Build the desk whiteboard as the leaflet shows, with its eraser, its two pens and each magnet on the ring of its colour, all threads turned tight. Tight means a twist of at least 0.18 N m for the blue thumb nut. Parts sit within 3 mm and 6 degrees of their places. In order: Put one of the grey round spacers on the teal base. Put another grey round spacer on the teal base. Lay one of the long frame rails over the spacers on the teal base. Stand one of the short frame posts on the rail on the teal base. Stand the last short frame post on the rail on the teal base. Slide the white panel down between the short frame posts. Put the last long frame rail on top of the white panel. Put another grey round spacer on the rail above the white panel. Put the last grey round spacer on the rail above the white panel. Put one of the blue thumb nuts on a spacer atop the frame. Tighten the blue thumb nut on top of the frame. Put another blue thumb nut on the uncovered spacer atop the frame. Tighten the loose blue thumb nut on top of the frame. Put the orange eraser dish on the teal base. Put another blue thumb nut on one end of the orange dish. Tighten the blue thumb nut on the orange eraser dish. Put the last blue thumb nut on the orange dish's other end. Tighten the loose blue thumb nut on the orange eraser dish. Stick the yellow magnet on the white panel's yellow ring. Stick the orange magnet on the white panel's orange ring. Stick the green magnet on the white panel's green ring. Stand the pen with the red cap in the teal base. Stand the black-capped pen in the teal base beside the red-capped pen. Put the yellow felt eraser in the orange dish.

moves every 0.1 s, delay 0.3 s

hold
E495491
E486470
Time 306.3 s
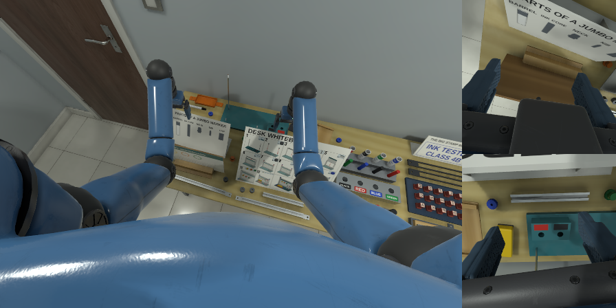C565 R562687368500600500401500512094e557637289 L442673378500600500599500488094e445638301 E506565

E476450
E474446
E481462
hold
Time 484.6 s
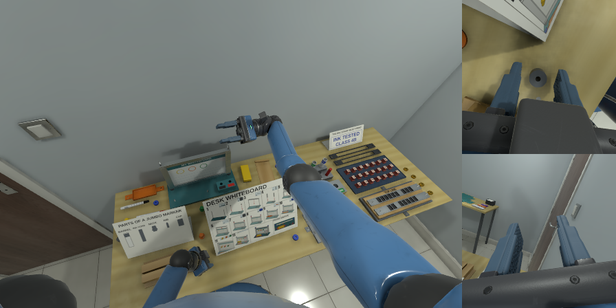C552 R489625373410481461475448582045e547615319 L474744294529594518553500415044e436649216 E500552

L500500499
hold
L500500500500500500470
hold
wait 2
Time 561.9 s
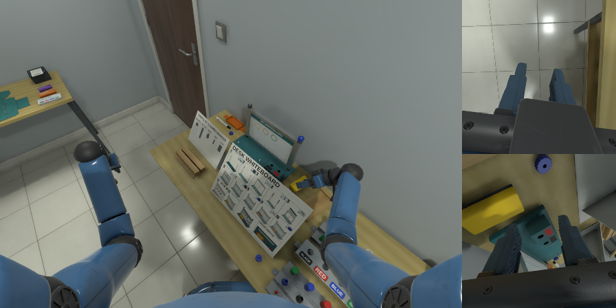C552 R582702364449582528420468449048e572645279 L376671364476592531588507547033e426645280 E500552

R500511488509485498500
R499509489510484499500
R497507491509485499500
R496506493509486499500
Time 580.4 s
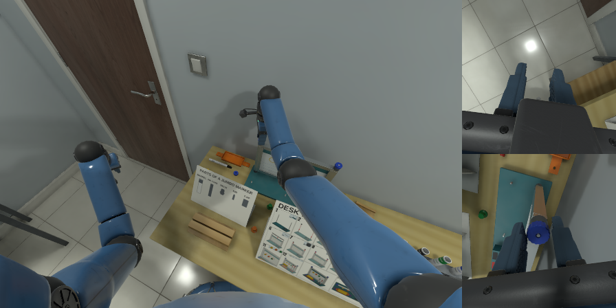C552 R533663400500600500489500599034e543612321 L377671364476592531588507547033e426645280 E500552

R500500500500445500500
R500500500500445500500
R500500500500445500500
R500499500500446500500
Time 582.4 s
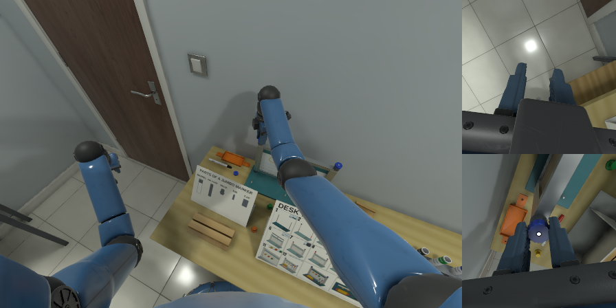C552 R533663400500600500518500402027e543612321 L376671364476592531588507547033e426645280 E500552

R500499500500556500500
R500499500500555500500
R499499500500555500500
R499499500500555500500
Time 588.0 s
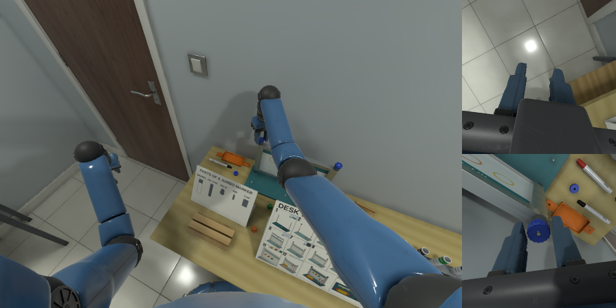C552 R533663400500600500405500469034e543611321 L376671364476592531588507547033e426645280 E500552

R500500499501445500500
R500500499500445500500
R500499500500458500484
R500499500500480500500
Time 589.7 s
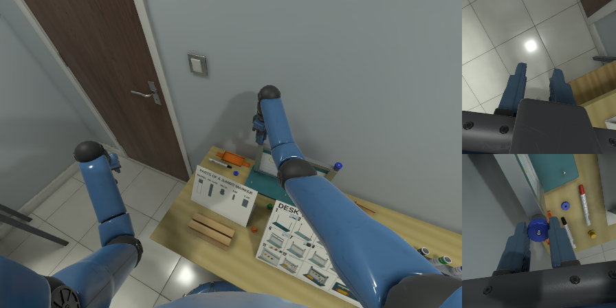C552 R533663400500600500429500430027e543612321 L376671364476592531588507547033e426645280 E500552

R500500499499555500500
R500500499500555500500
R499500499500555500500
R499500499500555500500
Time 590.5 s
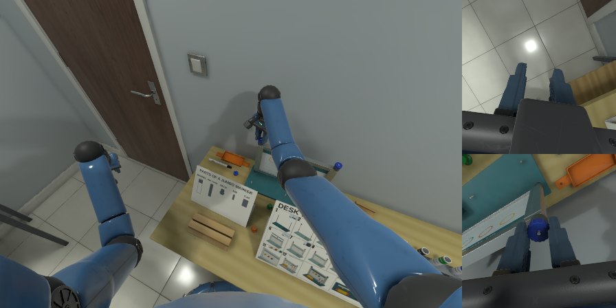C552 R533663400500600500430500571027e543612320 L376671364476592531588507547033e426645280 E500552

R499500500500555500500
R499500500500555500500
R499500500500555500500
R499500500500542500500
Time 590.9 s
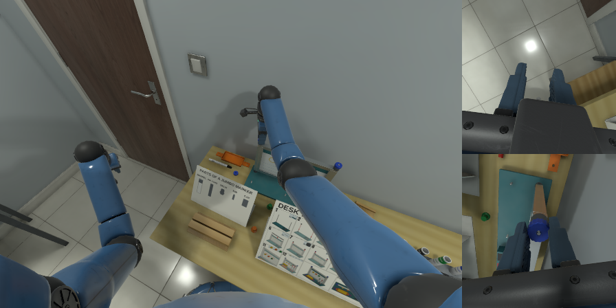C552 R534663400500600500506500600027e543612321 L376671364476592531588507547033e426645280 E500552

R499500501500520500500
hold
hold
R499500501500500500510
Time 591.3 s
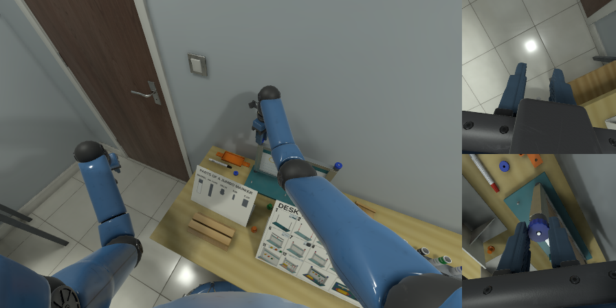C552 R534663400500600500575500566027e543612320 L376671364476592531588507547033e426645280 E500552

R499500501500500500507
hold
hold
R500499501500496500500
R501499500500476500500
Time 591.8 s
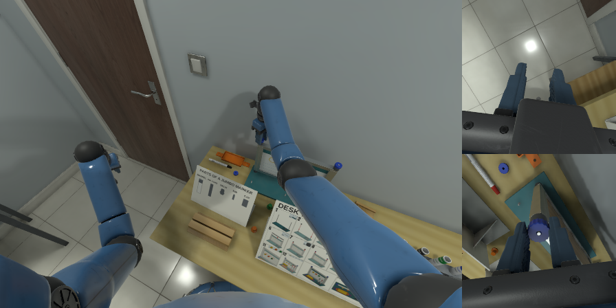C552 R533663400500600500577500564035e543612321 L376671364476592531588507547033e426645280 E500552

R501499499500456500500
R501500499500447500500
R500500500500445500500
R500500500500445500500
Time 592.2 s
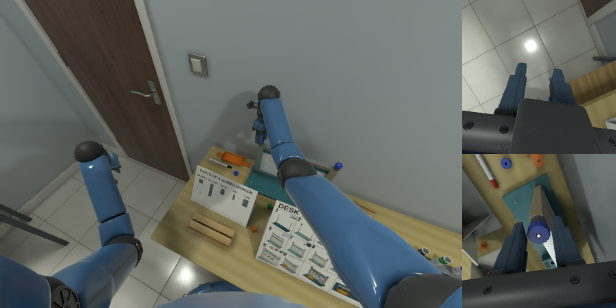C552 R533663400500600500558500581034e543612321 L377671364476592531588507547033e426645280 E500552

R500499500500445500500
R500499499500445500500
R500499499500445500500
R500500500500445500500
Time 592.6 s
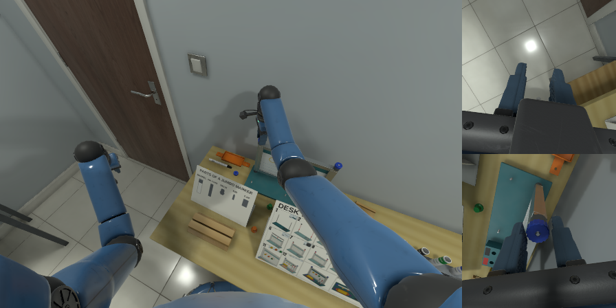C552 R533663400500600500479500598034e543612321 L376671364476592531588507547033e426645280 E500552

R500500500500445500500
R500500500500445500500
R500500500500445500500
R500499500500445500500
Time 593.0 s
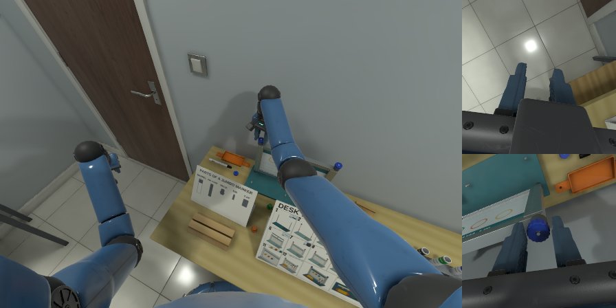C552 R533663400500600500413500550034e543612321 L376671364476592531588507547033e426645280 E500552

R500499499500445500500
R500500499500445500500
R500500499500445500500
R500500500500445500500
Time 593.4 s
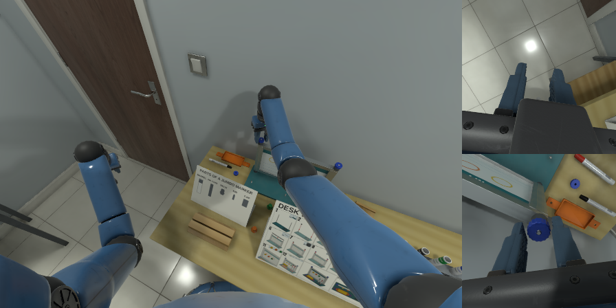C552 R533663400500600500405500469034e543611321 L376671364476592531588507547033e426645280 E500552

R500499500500445500500
R500499500500445500500
R500500500501449500484
R500500500501468500500
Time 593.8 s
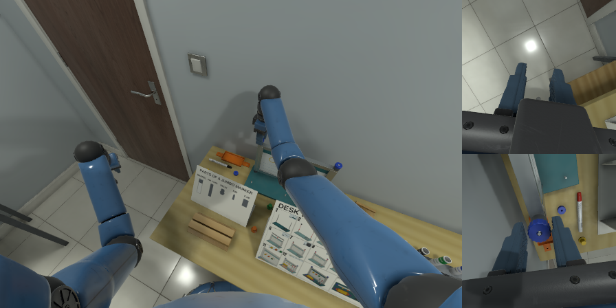C552 R533663400500600500459500409034e543611321 L376671364476592531588507547033e426645280 E500552

R500500499500489500500
hold
hold
hold
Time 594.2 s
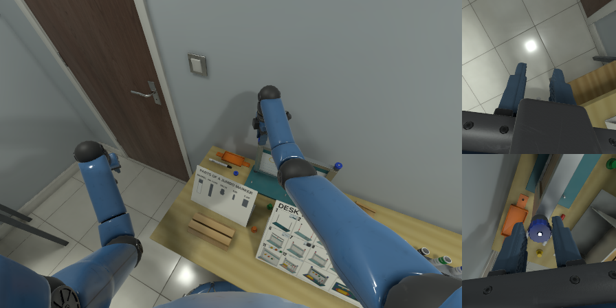C552 R533663400500600500518500402032e543612321 L376671364476592531588507547033e426645280 E500552

R500499501500504500500
R500499501500523500500
R500499501500544500500
R500499501500553500500
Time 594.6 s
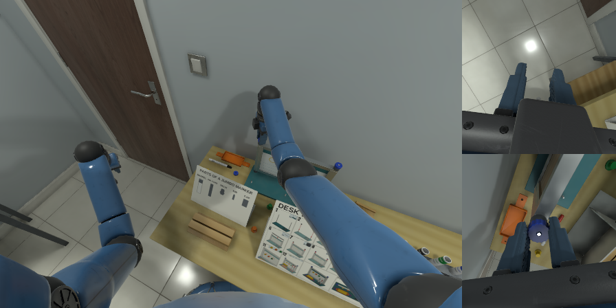C552 R533663400500600500517500401026e543612321 L376671364476592531588507547033e426645280 E500552

R500499501500555500500
R500499500500556500500
R500499500500556500500
R500499500500556500500
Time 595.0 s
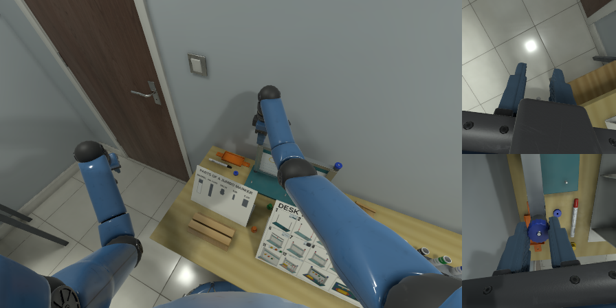C552 R533663400500600500455500411026e543612321 L376671364476592531588507547033e426645280 E500552

R500499500500555500500
R500499500499555500500
R500499500499555500500
R500499501500555500500
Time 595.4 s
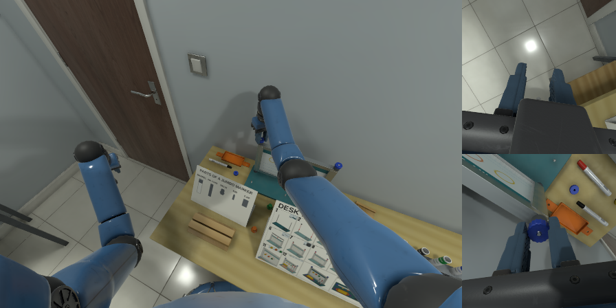C552 R533663400500600500403500475026e543612320 L376671364476592531588507547033e426645280 E500552

R500499501500555500500
R500499500500555500500
R500499500500555500500
R500499500500555500500
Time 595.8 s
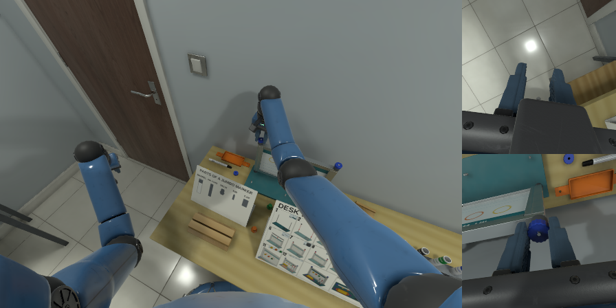C552 R533663400500600500417500555026e543612321 L376671364476592531588507547033e426645280 E500552

R500499500499555500500
R500499501499555500500
R500499501499555500500
R500499501500555500500
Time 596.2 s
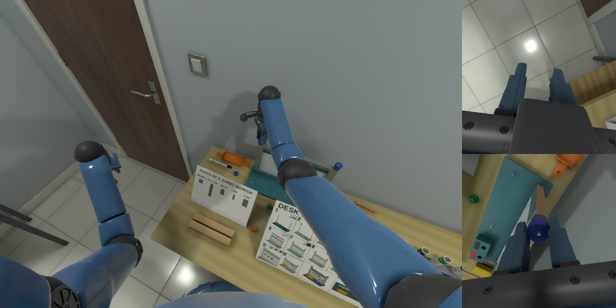C552 R533663400500600500475500597026e543612320 L376671364476592531588507547033e426645280 E500552

R500499501500552500500
R500499501500532500500
R500499501500511500500
hold
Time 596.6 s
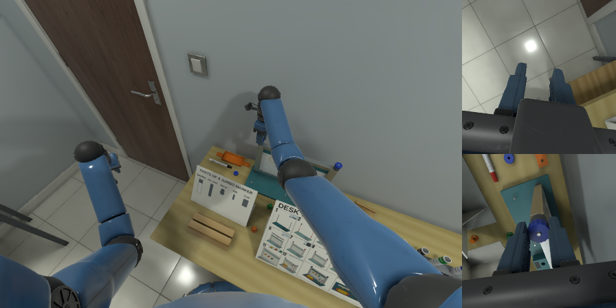C552 R534663400500600500563500578026e543612321 L376671364476592531588507547033e426645280 E500552

hold
R500499501500500500510
R500499501500500500507
hold
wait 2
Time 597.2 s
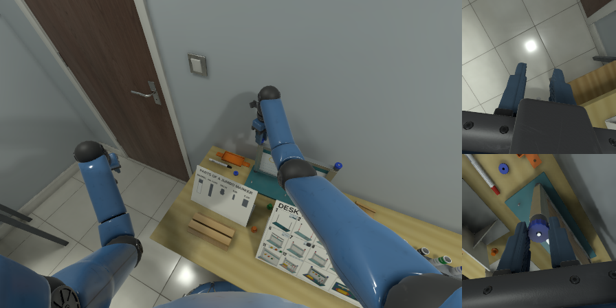C552 R533663400500600500577500564026e543612321 L376671364476592531588507547033e426645280 E500552

hold
R501500499499487500500
R501499499500465500500
R500499500500450500500
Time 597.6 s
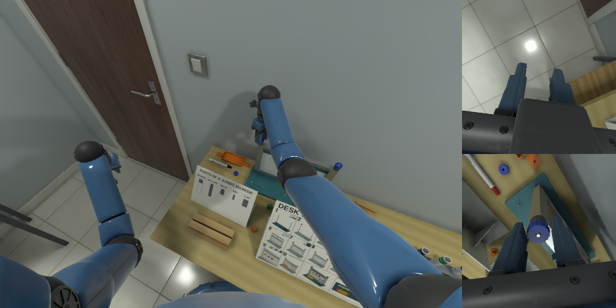C552 R533663400500600500577500564033e543612320 L376671364476592531588507547033e426645280 E500552

R500500500500445500500
R500500500500445500500
R500500499500445500500
R500500499500445500500
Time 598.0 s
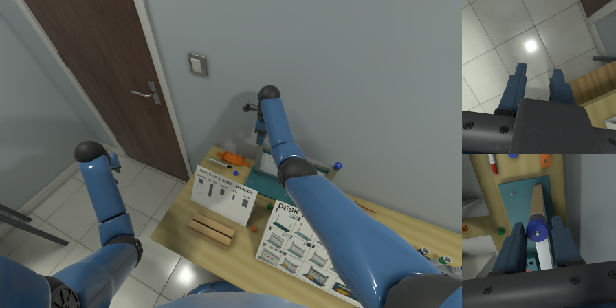C552 R534663400500600500531500595033e543611321 L376671364476592531588507547033e426645280 E500552

R500500500500445500500
R500499500500445500500
R500499500500445500500
R500500499500445500500
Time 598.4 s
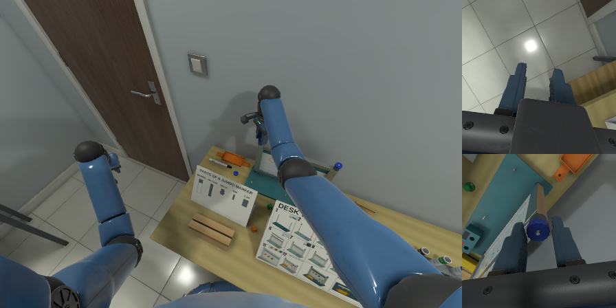C552 R534663400500600500450500586033e543612321 L376671364476592531588507547033e426645280 E500552

R500500499500445500500
R500500500500445500500
R500499500500445500500
R500499500500446500500
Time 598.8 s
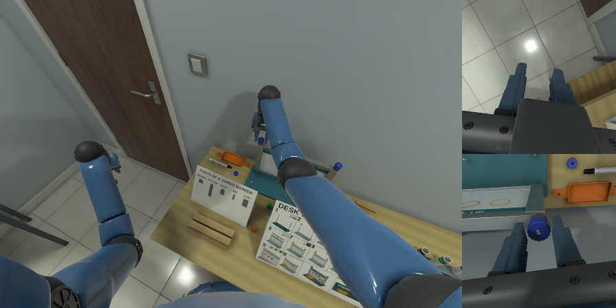C552 R534663400500600500402500520033e543612321 L376671364476592531588507547033e426645280 E500552

R500500500500446500500
R500500500500445500500
R500499499500445500500
R500499499500445500500
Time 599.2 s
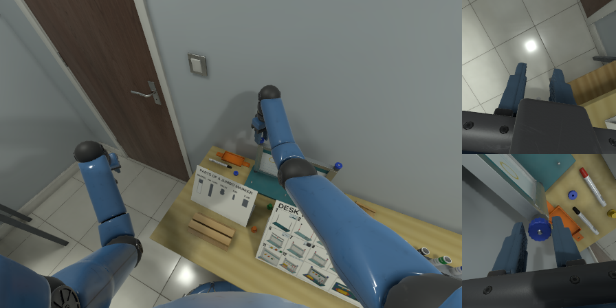C552 R534663400500600500419500441033e543611321 L376671364476592531588507547033e426645280 E500552

R500500500500445500500
R500500500500457500484
R500499500500480500500
hold
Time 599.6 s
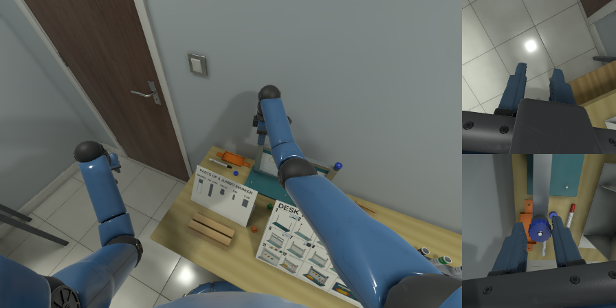C552 R534663400500600500479500402033e543611321 L376671364476592531588507547033e426645280 E500552

hold
hold
R500500501501500500500
hold
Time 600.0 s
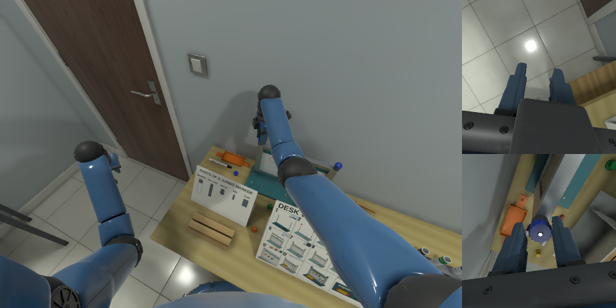C552 R534663400500600500518500402033e543611321 L376671364476592531588507547033e426645280 E500552

hold
R500500501501512500500
R500500501501535500500
R500500501501550500500
R500500501500555500500
